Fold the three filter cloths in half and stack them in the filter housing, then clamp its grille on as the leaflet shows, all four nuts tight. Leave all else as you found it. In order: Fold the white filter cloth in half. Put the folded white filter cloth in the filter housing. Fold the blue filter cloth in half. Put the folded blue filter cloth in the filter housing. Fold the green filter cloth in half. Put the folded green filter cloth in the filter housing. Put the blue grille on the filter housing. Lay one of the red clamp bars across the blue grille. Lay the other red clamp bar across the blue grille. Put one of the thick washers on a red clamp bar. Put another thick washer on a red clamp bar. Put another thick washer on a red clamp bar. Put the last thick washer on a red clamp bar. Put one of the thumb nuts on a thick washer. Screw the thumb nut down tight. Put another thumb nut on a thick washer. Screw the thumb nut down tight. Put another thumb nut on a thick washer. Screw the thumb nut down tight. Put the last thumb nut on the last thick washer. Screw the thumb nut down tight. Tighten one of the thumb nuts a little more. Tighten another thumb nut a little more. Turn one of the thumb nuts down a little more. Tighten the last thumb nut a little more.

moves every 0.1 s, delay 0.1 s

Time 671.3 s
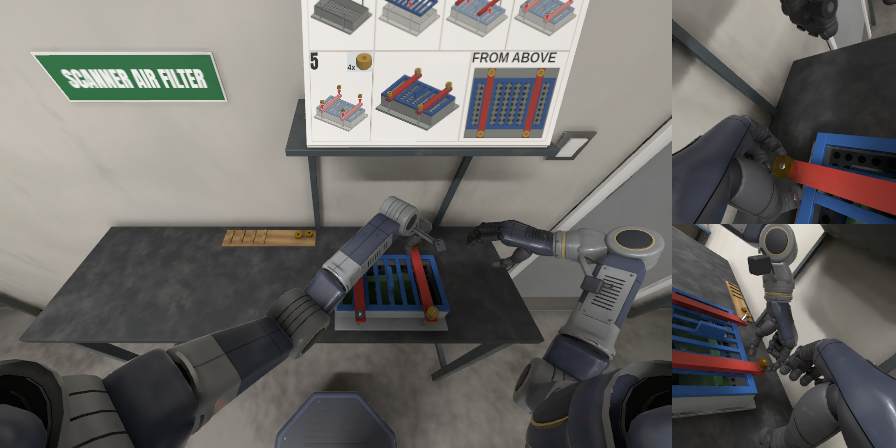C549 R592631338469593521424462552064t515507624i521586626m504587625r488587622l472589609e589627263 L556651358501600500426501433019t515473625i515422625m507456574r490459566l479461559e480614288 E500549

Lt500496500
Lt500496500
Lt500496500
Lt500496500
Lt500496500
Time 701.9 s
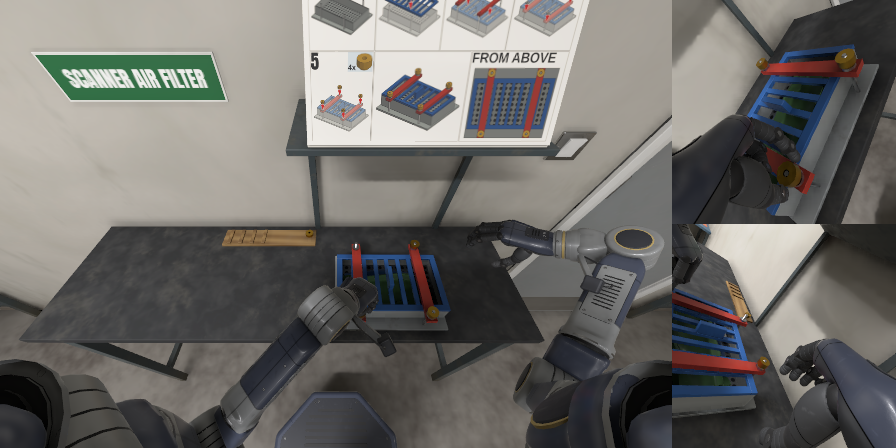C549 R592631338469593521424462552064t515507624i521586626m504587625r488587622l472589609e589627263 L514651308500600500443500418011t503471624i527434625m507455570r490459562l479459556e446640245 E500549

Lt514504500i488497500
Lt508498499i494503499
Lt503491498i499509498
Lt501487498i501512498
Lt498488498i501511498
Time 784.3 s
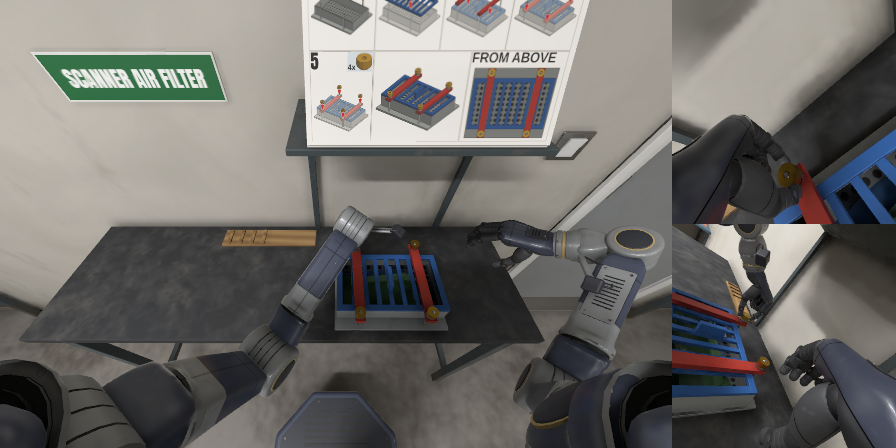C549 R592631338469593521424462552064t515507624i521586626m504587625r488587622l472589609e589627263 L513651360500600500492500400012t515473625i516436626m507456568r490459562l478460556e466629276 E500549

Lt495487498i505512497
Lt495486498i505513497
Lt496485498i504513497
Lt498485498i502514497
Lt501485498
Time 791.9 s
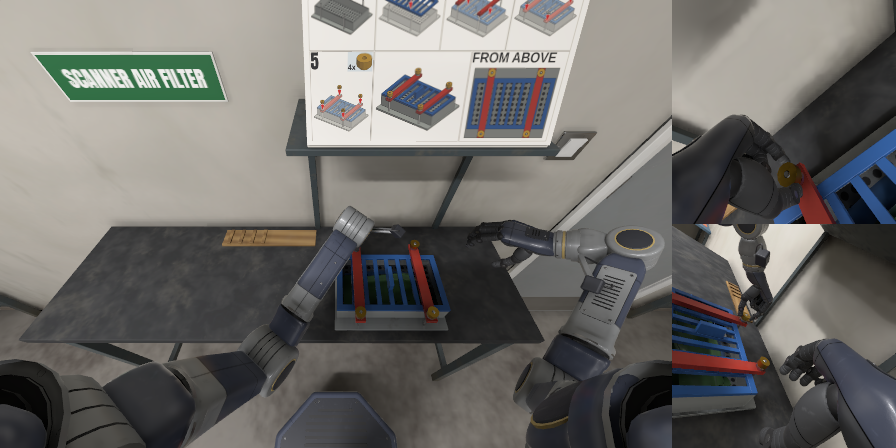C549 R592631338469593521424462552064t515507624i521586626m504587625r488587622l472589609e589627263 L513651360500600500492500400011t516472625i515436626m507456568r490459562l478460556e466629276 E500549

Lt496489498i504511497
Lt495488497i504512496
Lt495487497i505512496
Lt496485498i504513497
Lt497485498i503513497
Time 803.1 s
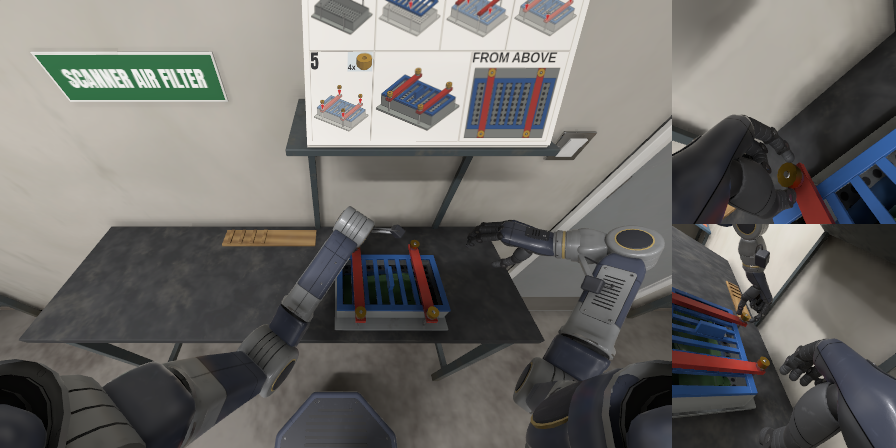C549 R592631338469593521424462552064t515507624i521586626m504587625r488587622l472589609e589627263 L513651360500600500492500400016t510475625i520432625m507456569r490459562l478460556e466629276 E500549

Lt503490498i500510498
Lt501487498i501513498
Lt498489498
Lt497490498i502511498
Lt496489498i503511497
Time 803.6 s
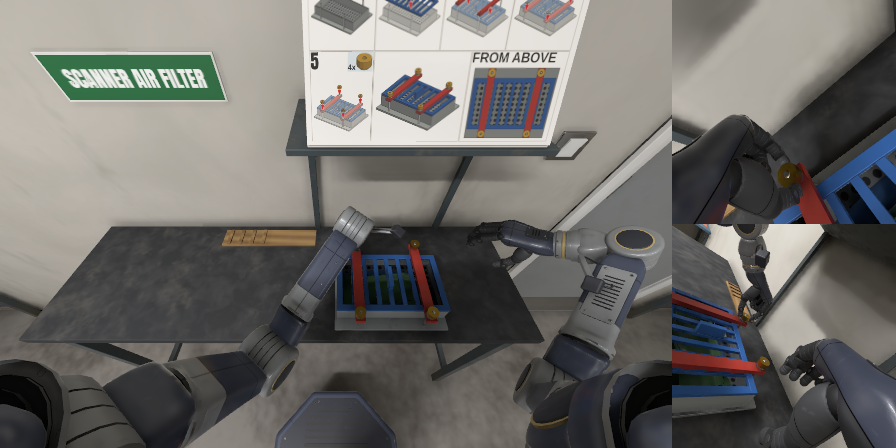C549 R592631338469593521424462552064t515507624i521586626m504587625r488587622l472589609e589627263 L513651360500600500492500400011t516472624i515436626m507456568r490459562l478460556e466629276 E500549

Lt496488498i505511497
Lt495487498i505512497
Lt495486497i505513496
Lt495485497i504513496
Lt496485498i502514497
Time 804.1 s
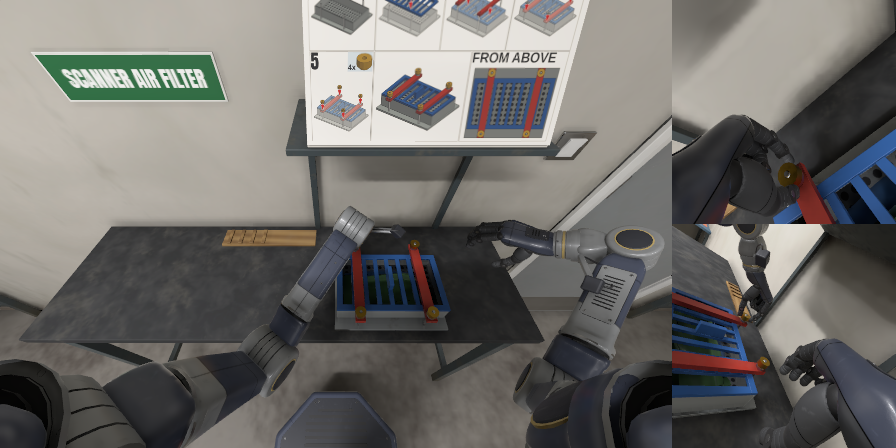C549 R592631338469593521424462552064t515507624i521586626m504587625r488587622l472589609e589627263 L513651360500600500492500400010t512471625i522437626m507456569r490459562l478460556e466629276 E500549

Lt497485498
Lt499489499i498509498
Lt496494499i501502499
Lt492499499i504497500
Lt493500499i504496500
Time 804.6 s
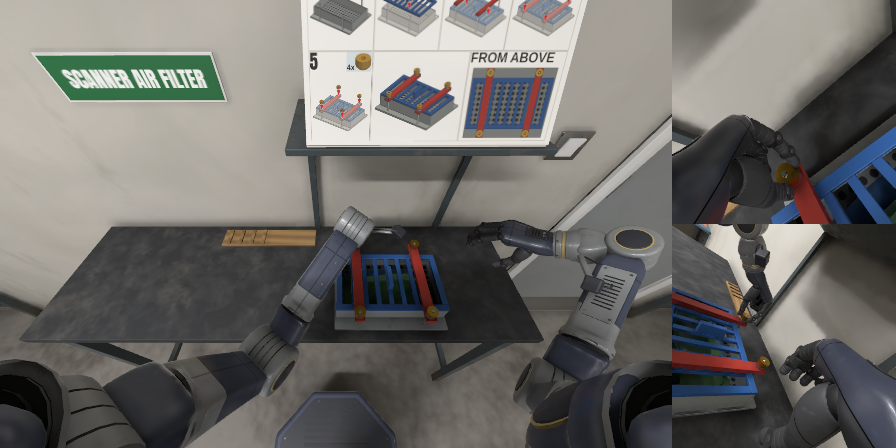C549 R592631338469593521424462552064t515507624i521586626m504587625r488587622l472589609e589627263 L513651360500600500492500400005t504469626i529443625m507456569r490459562l478460556e466629277 E500549

Lt500503499i499493500
Lt509506499i492492500
Lt514507499i487493500
Lt501500500i499500500
Lt499499500i500500501m500500502
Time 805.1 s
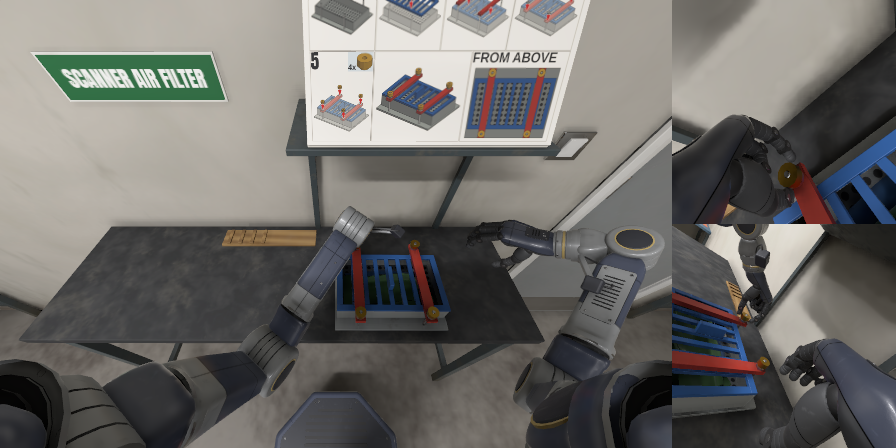C549 R592631338469593521424462552064t515507624i521586626m504587625r488587622l472589609e589627263 L513651360500600500492500400015t510475625i521432626m507456569r490459562l478460556e466629276 E500549

Lt505501500i494498500m500501505r500500502l500501502
Lt509503499m500501505l501501503
Lr500500502
Lr500500502
L499500499500499500500t500503500i499497500l500500501
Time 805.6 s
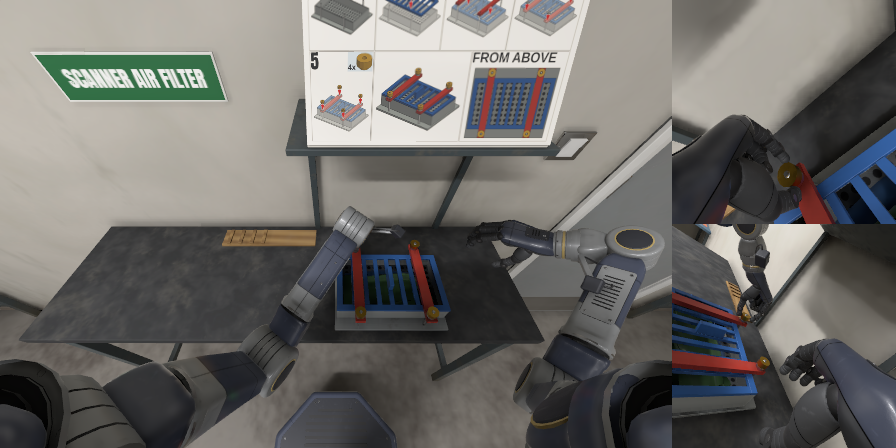C549 R592631338469593521424462552064t515507624i521586626m504587625r488587622l472589609e589627263 L513651360500600500492500400017t515476624i516431626m507457574r490459565l479461559e466629276 E500549

L499500499500497500500r500501501
L499500499501495500500
L498500499501495500500
L498500498500495500500
L498500499500494500500
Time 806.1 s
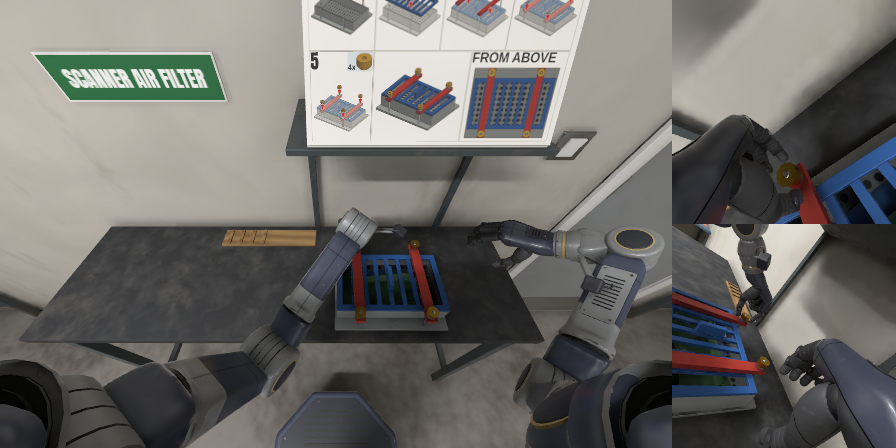C549 R592631338469593521424462552064t515507624i521586626m504587625r488587622l472589609e589627263 L513651360500600501498501400021t515478624i515428626m507457574r490460566l479461560e467629276 E500549

L499500499500496500500
L499499499500498500500
L499499499
hold
hold
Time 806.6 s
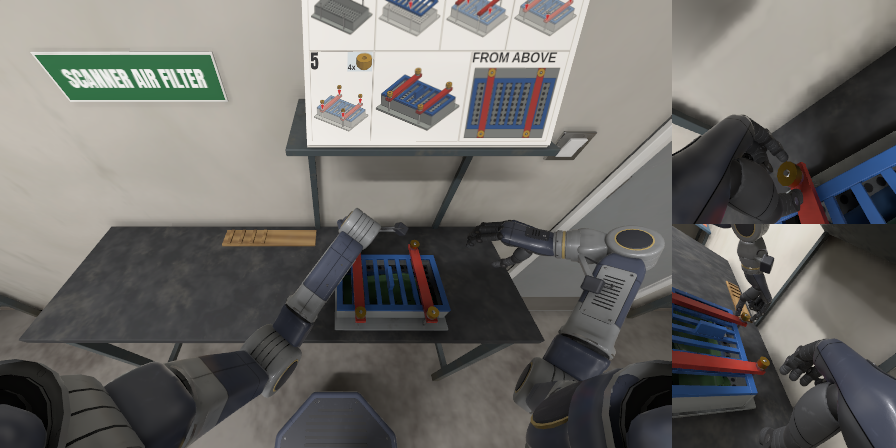C549 R592631338469593521424462552064t515507624i521586626m504587625r488587622l472589609e589627263 L513652360500600500504500400021t515478624i515428626m507457574r490460566l479461560e467629276 E500549

Lt500495500i500506500
hold
Lt500495500i500507499
Lt500496500i500507500
Lt501500500i500502500
Lt501490498i502511497m500500499r500500499l500500499
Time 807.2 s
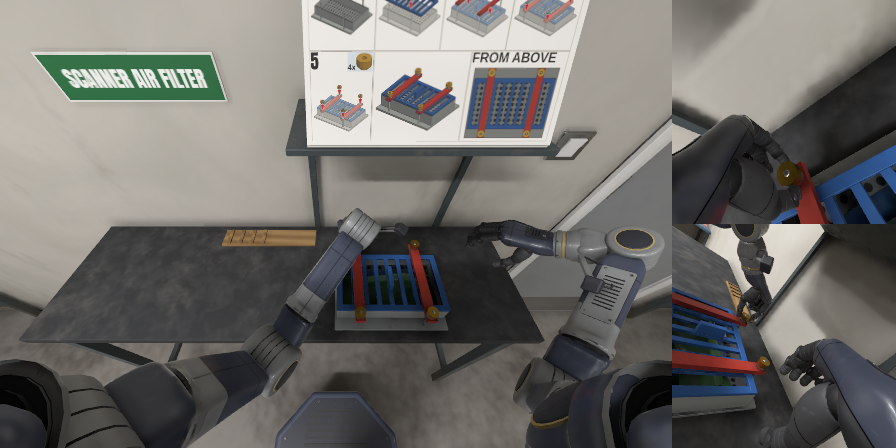C549 R592631338469593521424462552064t515507624i521586626m504587625r488587622l472589609e589627263 L513652360500600500504500400014t515474624i515434626m507457574r490460566l479461560e467629276 E500549

Lt502480493i504521492m500500497r500500497l501500497
Lt503472490i505527489
Li504526489m500500497r500500497l501499497
Lt503473490i501527488m500500497r500500497
Lt504476492i494523490m500500497r500500497l500500498
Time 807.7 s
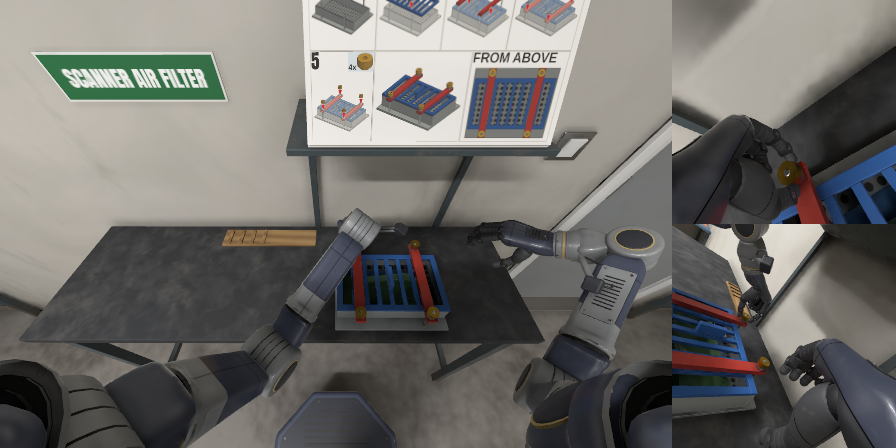C549 R592631338469593521424462552064t515507624i521586626m504587625r488587622l472589609e589627263 L513652360500600500504500400009t514471624i526439625m507457570r490460562l479460556e468629276 E500549

Lt506473490i496525488m500500497r500500497l500500498
Lt509473490i502526489m500500497r500499497l500500498
Lt507472490i505525490m500500497r500499497l500499498
Lm500500497l500499498
L498499499500501500500
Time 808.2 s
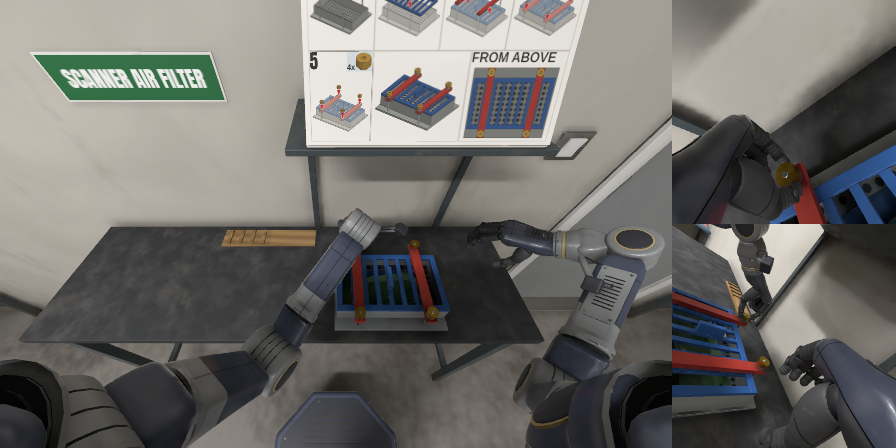C549 R592631338469593521424462552064t515507624i521586626m504587625r488587622l472589609e589627262 L513652360500600500504500400010t518471624i515437625m507457565r490459558l478460553e467629276 E500549

L498499499500504500500t501474490i505526489m500499498r500499499l500499499
L498499499500507500500
L498499499500508500500t499476492i504524491m500499499l500499499
L498499499500508500500t499478492i504523491r499499499
L498499498500508499500t497482494i503519493
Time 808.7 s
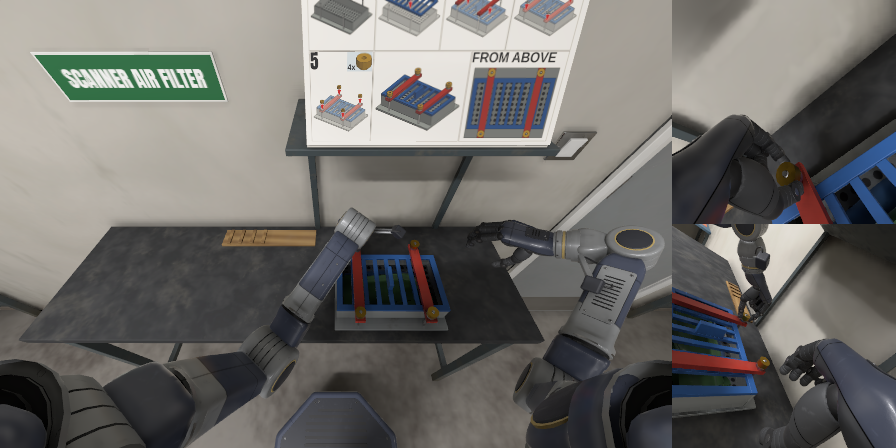C549 R592631338469593521424462552064t515507624i521586626m504587625r488587622l472589609e589627263 L513652360500600500492500400010t519471624i515437625m507455563r490458556l478458551e466629276 E500549

L498499498500508499500t498479493i504522492r500499499
L498499499500508500500t498477492i505525490
L498499499500507500500t498474490i505527488
L499499498501505500500
L500499498500503500500
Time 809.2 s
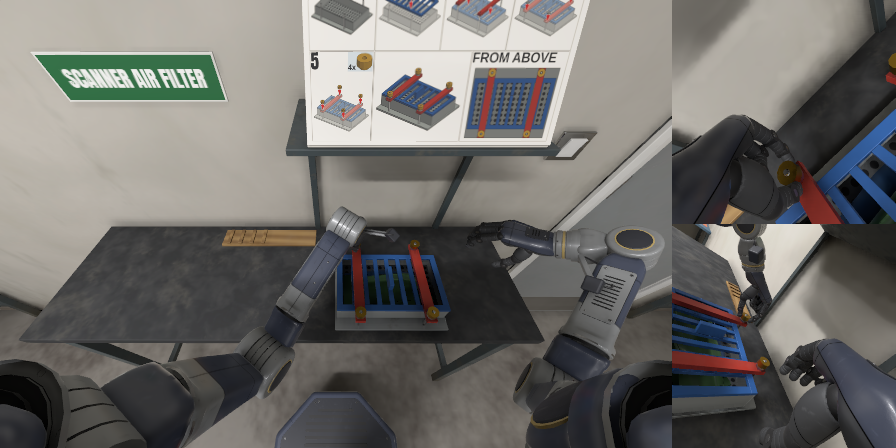C549 R592631338469593521424462552064t515507624i521586626m504587625r488587622l472589609e589627263 L513652360500600501479501402010t516471624i518436626m507455563r490457556l478458551e464630275 E500549

L498499499500502500500
L498499499500503500500
L497498499500503500500
L497499499500503500500
L498499499500505500500
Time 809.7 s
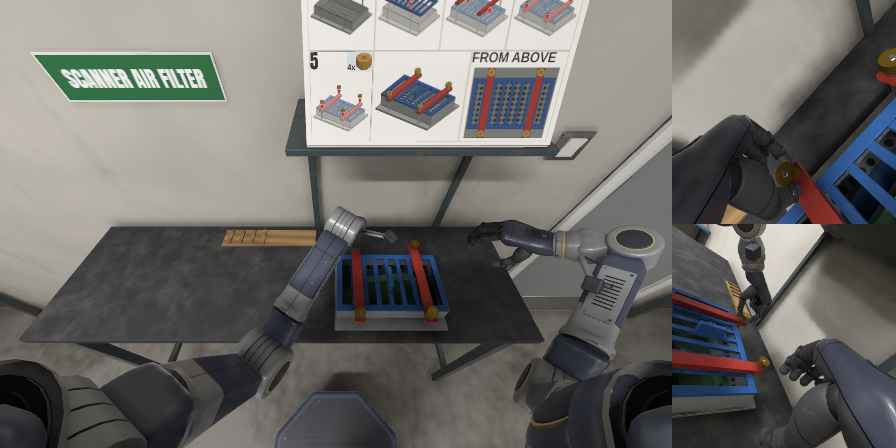C549 R592631338469593521424462552064t515507624i521586626m504587625r488587622l472589609e589627262 L513652360500600501474500403010t516471624i517436625m507455563r490457556l478458551e463630275 E500549

L498499499500507500500
L498499499500508500500
L498499499500507500500
hold
L499499499500499500500
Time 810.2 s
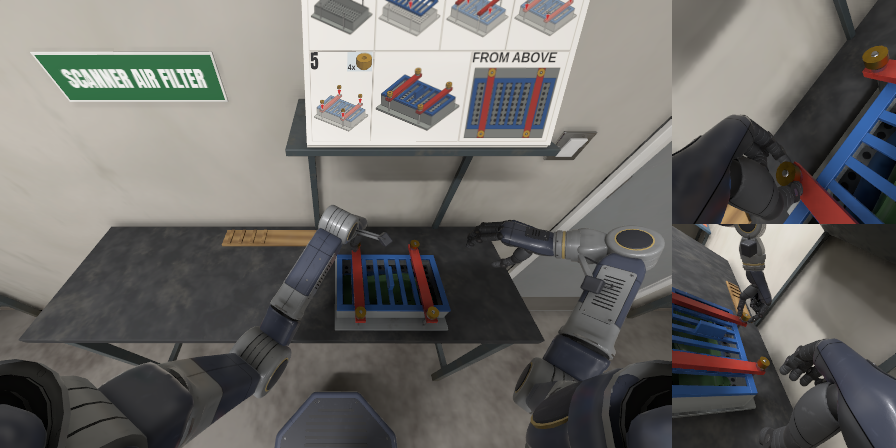C549 R592631338469593521424462552064t515507624i521586626m504587625r488587622l472589609e589627263 L513652360500600500463500407010t518471624i517436625m507455563r490457556l478458551e462630276 E500549

hold
L499499499500500500500
hold
hold
L499499499500504500500
L499499499500507500500
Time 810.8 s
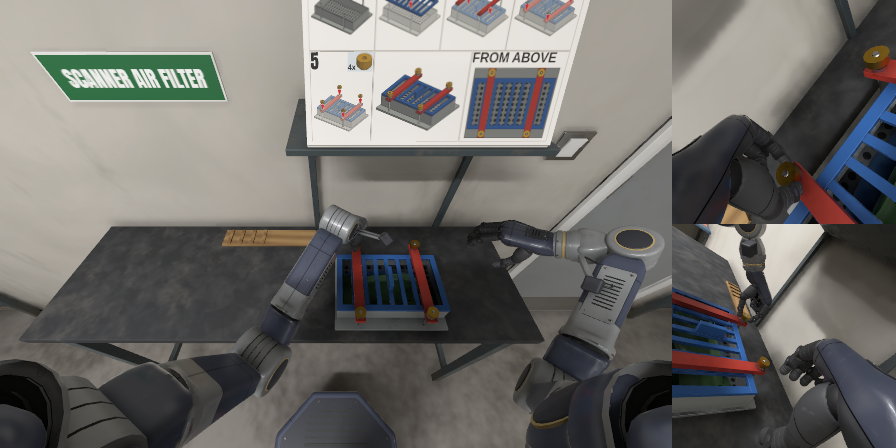C549 R592631338469593521424462552064t515507624i521586626m504587625r488587622l472589609e589627263 L513652360500600500464500407010t518471624i517436625m507455563r490457556l478458551e462630276 E500549

L499499499500508499500
L499499499500508499500
L499499498501508500500
L499499499501508500500t498474490
L499499499500508500500
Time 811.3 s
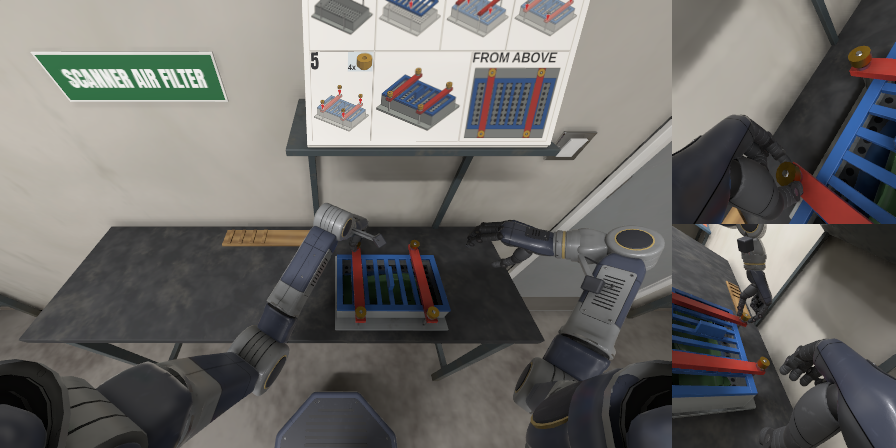C549 R592631338469593521424462552064t515507624i521586626m504587625r488587622l472589609e589627263 L513652360500600501451501413010t518471624i516436625m507455563r490457556l478458551e461630277 E500549

L499499499500508500500
L499499499500509500500
L499499499500509500500
L498499499500508500500
L498499499500508499500t497475490
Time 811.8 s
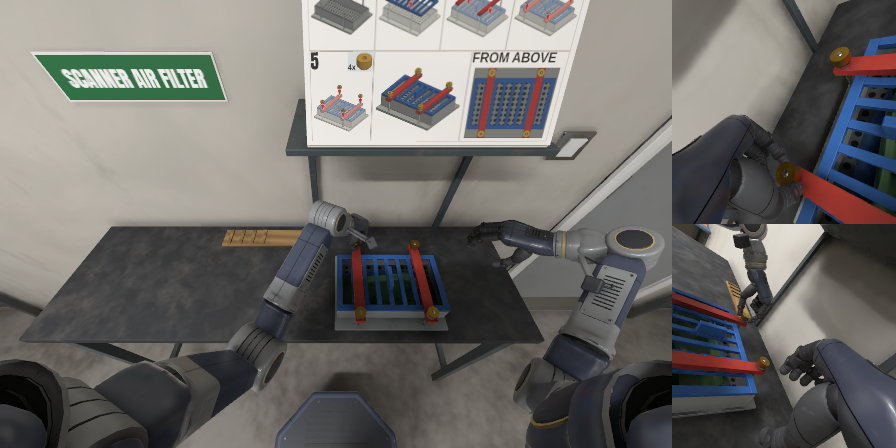C549 R592631338469593521424462552064t515507624i521586626m504587625r488587622l472589609e589627263 L513652360500600501438500421010t518471624i516436625m507455563r490457556l478458551e460630278 E500549

L499499498500508499500
L499499498500507500500
L498499499500505500500
hold
hold
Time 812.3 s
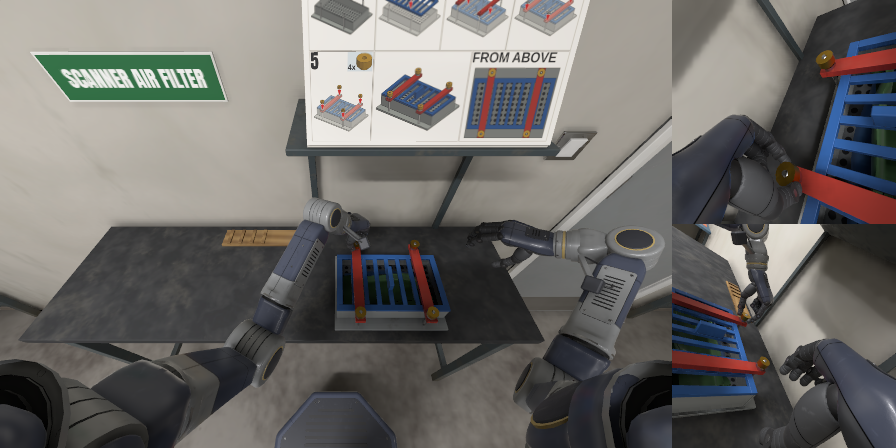C549 R592631338469593521424462552064t515507624i521586626m504587625r488587622l472589609e589627263 L513652360500600501429501429010t517471624i517436625m507455563r490457556l478458551e459629279 E500549

L499499499500503500500
L499499499500506500500
L498499499500508500500
L498499499500508500500
L498499499500507500500
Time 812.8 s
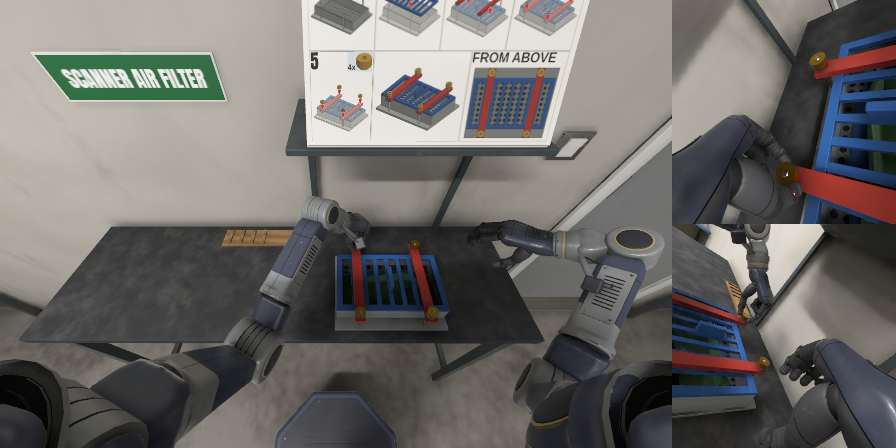C549 R592631338469593521424462552064t515507624i521586626m504587625r488587622l472589609e589627263 L513652360500600500424501436010t517471624i517436625m507455563r490457556l478458551e459628281 E500549

L498499499500507500500
L498499499500508500500
L498499499500508500500
L498499499500507500500
L498499499500507500500t497475491i504528488
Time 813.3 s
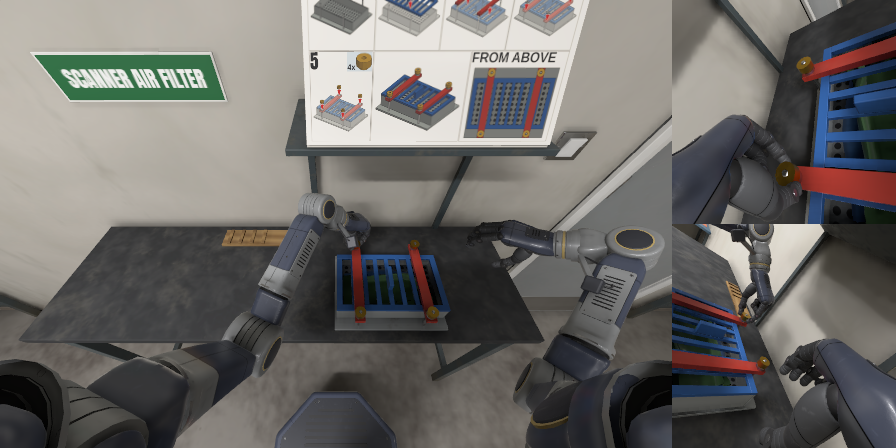C549 R592631338469593521424462552064t515507624i521586626m504587625r488587622l472589609e589627263 L513652360500600500416500446010t517471624i516436625m507455563r490457556l478458551e458627283 E500549

L498499499500508500500
L498499499500508500500
L498499499500507500500
L498499499500507500500
hold
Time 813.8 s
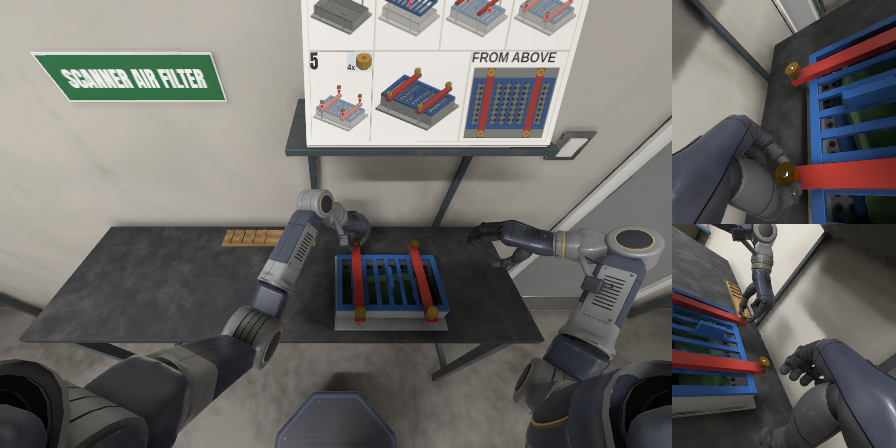C549 R592631338469593521424462552064t515507624i521586626m504587625r488587622l472589609e589627263 L513652360500600500410500457010t517471624i515436625m507455563r490457556l478458551e458626285 E500549

hold
L498499499500504500500
L498499499500507500500t495475491
L498499499500508500500
L498499499500507500500
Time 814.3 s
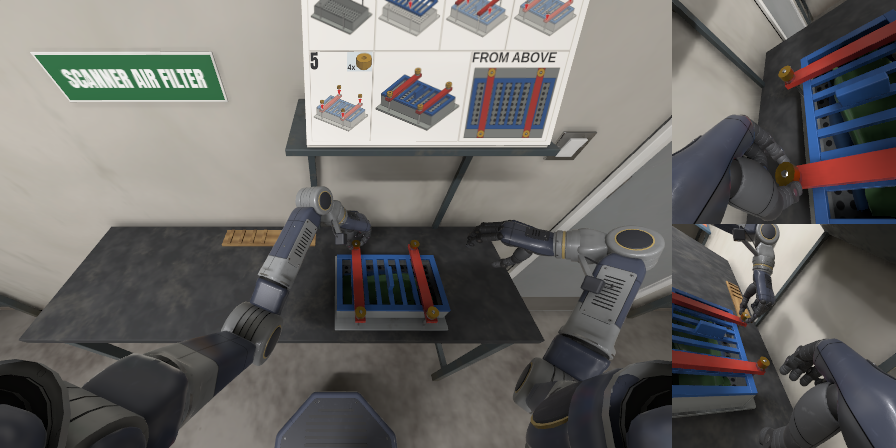C549 R592631338469593521424462552064t515507624i521586626m504587625r488587622l472589609e589627263 L513652360500600500406500466010t517471624i515436625m507455563r490457556l478458551e458624287 E500549

L498499499500507500500
L498499499500508500500
L498499499500508500500
L498499499500508500500
L498499499500508500500
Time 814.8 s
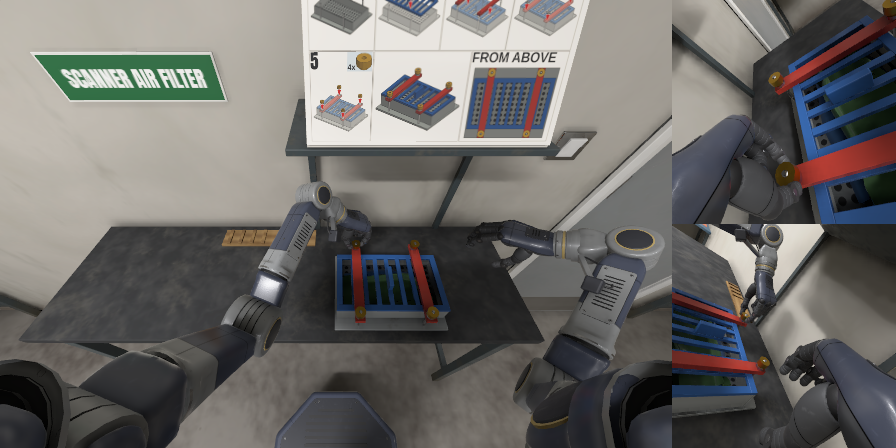C549 R592631338469593521424462552064t515507624i521586626m504587625r488587622l472589609e589627263 L513652360500600500402500479010t517471624i515436625m507455563r490457556l478458551e458622290 E500549

L498499499500508500500
L498499499500508500500
L498499499500508500500
L498499498500508500500t494475490
L498499498500507500500
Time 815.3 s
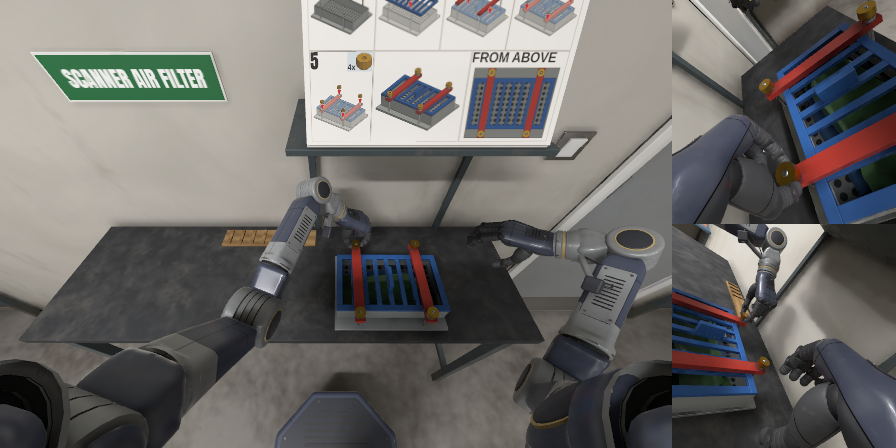C549 R592631338469593521424462552064t515507624i521586626m504587625r488587622l472589609e589627262 L513652360500600500400500493010t517471624i515436625m507455563r490457556l478458551e458619293 E500549

L498499499500505500500
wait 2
Lt496482494i504523492
Lt498494498i502508498
Lt500501500i500499500
L498499498t500502500i500498500
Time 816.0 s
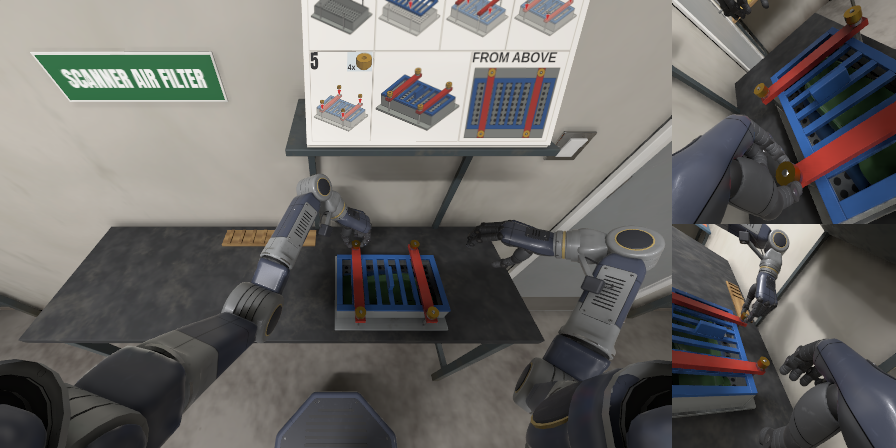C549 R592631338469593521424462552064t515507624i521586626m504587625r488587622l472589609e589627262 L513652360500600500400500498010t518471624i515435626m507455563r490457556l478458551e458618294 E500549

Lt499503500i500498500
Lt499504500i500497500
Lt499506500i501495499m500501505r500500503l500502503
Lt498505500i500496499m500502507r500501503l500501503
Li500498500m500502507r500502507l501502506
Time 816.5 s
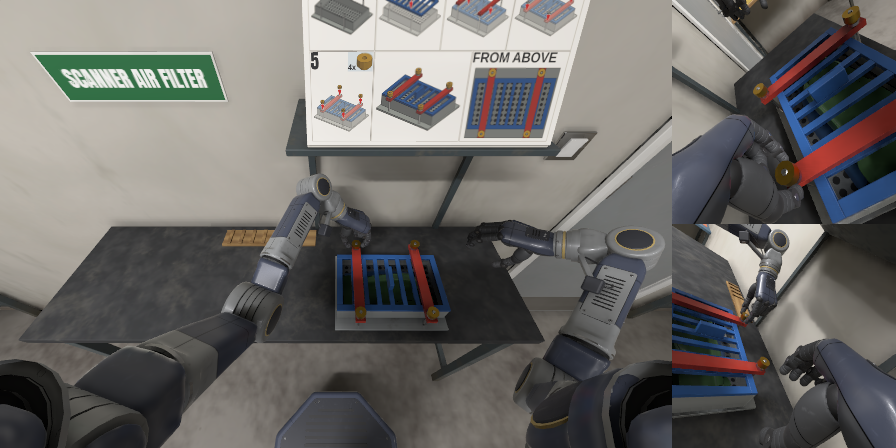C549 R592631338469593521424462552064t515507624i521586626m504587625r488587622l472589609e589627263 L513652360500600500400500498019t517477624i515429625m507456566r490458557l478459552e458618294 E500549

Lm499500506r500501504l501500504
Lm499499504l500500503
Lm500499503r500500502l500500502
L499499499500499500500
L499499499500492500500r500500502
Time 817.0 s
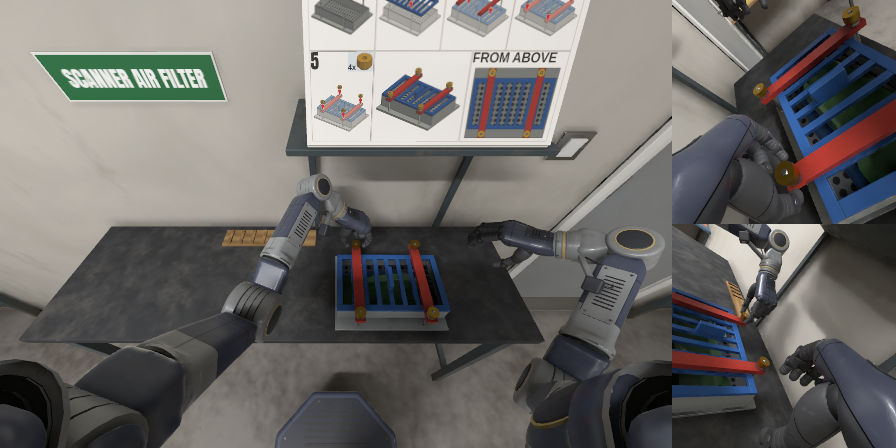C549 R592631338469593521424462552064t515507624i521586626m504587625r488587622l472589609e589627262 L513652360500600500400500498022t515479624i515427626m506457573r490459563l478460558e459618294 E500549

L499499499501486500500r500500502l500500501
L499500499501483500500
L499499499500482499500l501501501
L499499498500482500500
L499500499500483500500
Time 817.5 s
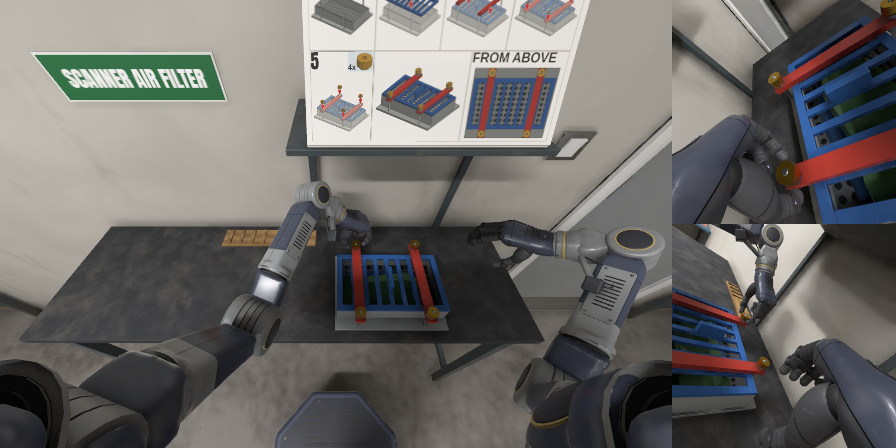C549 R592631338469593521424462552064t515507624i521586626m504587625r488587622l472589609e589627263 L513652360501600500403501474022t515479624i515427626m507457574r490459565l478460559e458623289 E500549

L499500499500483500500
L499499499500482500500
L499499499500482500500
L499499499500483500500
L499499499501483500500
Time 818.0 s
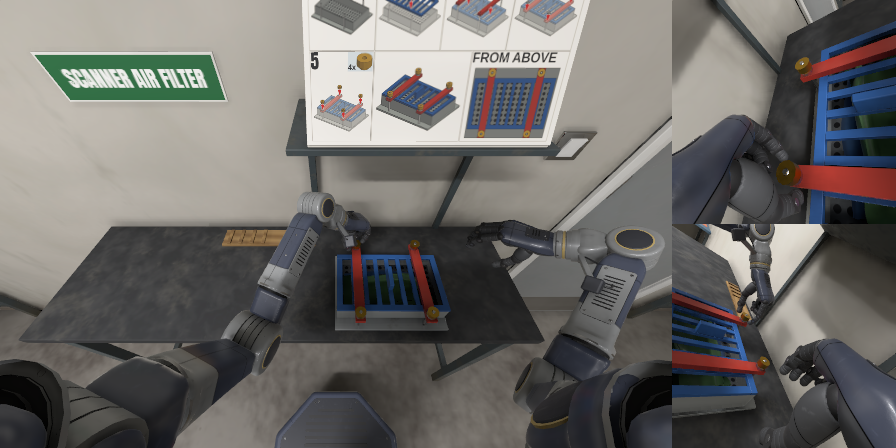C549 R592631338469593521424462552064t515507624i521586626m504587625r488587622l472589609e589627263 L513652360500600500419500441022t515479624i515427626m507457574r490459566l479461560e458628282 E500549

L499500499501483500500
L499500499500483500500
L499499499500482500500
L499499498500482500500
L499499499500483500500
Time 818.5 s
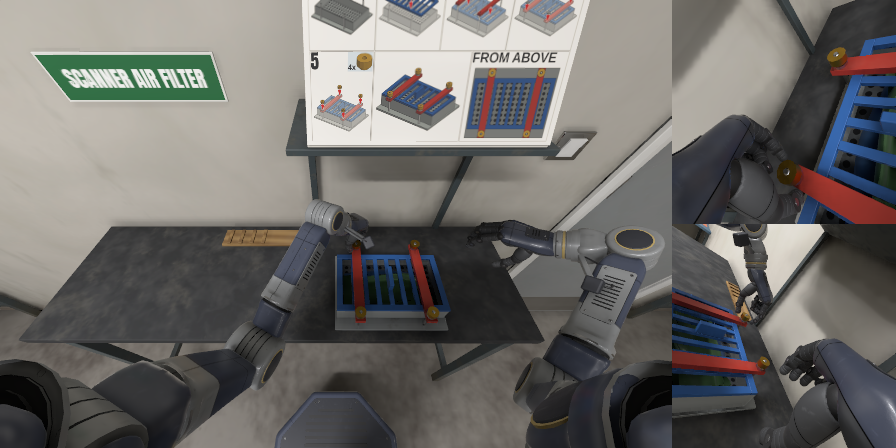C549 R592631338469593521424462552064t515507624i521586626m504587625r488587622l472589609e589627263 L513652360500600500443501418022t515479624i515427626m507457574r490459566l479461560e460630277 E500549

L499499499500483501500
L499500499500482501500
L500499499500482500500
L499499499500483500500
L499499499500483500500
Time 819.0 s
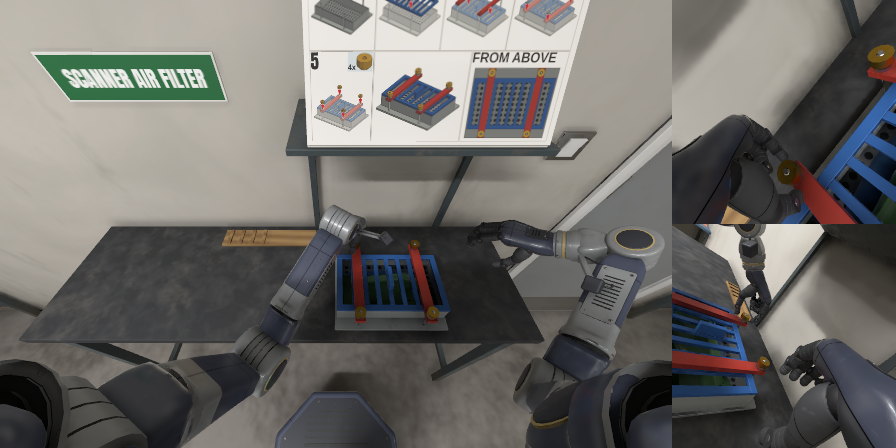C549 R592631338469593521424462552064t515507624i521586626m504587625r488587622l472589609e589627263 L513652360500600500470500405022t515479624i515427626m507457574r490459566l479461560e462630276 E500549

L499500499500482500500
L499499499500482500500
L499499499500484500500
L499499499500490500500
L499499499
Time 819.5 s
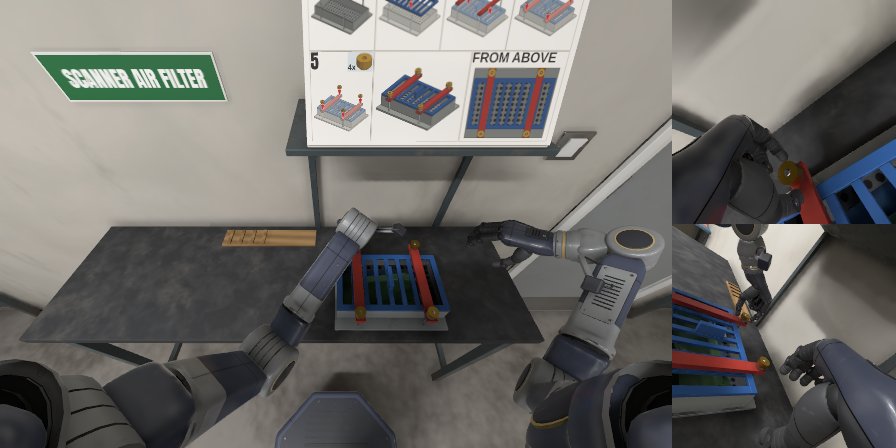C549 R592631338469593521424462552064t515507624i521586626m504587625r488587622l472589609e589627263 L513652360500600500504500400022t515479624i515427626m507457574r490459566l479461560e467629277 E500549

hold
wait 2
Lt500497501i500505500
Lt500496501i500506500
Lt500496500i500506500
Lt500495500i500506500
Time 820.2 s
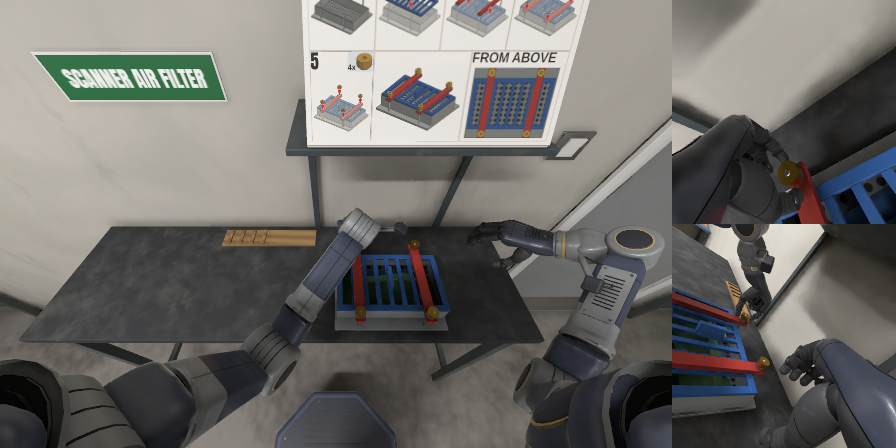C549 R592631338469593521424462552064t515507624i521586626m504587625r488587622l472589609e589627263 L513652360500600500505500400018t515477625i515431626m507457574r490459566l479461560e467629277 E500549

Lt499495500i500506500
Lt500496500i500501500
Lt500494499i501508498
Lt501483494i503519493m500500498r500500498l500500498
Lt503472489i505529487m500500497r500500497l500500497
Lt503470488i506531486m500500497l501500497
Lm500500497r500500497l501499497
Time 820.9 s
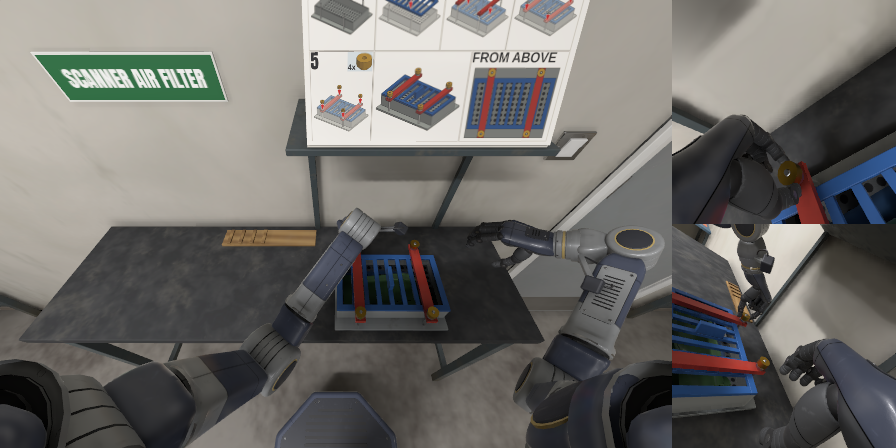C549 R592631338469593521424462552064t515507624i521586626m504587625r488587622l472589609e589627263 L512652360500600500506500400010t516472624i517437625m507456572r490459563l479461557e467629276 E500549

Lm500500497r500500497
Lm500500497l500500498
Lm500500497r500500497l500500498
hold
Lm500500497r499499497l500499498
